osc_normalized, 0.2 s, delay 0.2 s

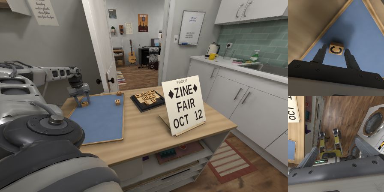R 300 -163 430, 0 0 -100, 0 -100 0, 110. L 194 733 35, 0 0 -100, 100 -8 0, 52. Base. Head 45 32. Camera 103 63 413, 60 60 -52, 71 -71 0

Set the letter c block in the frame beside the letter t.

[0.000, 0.000, 0.000, 0.000, 0.000, 0.000, -1.00, 0.000, 0.000, 0.000, 0.000, 0.000, 0.000, 0.40, 0.000, 0.000, 0.000, 0.000, 0.000]
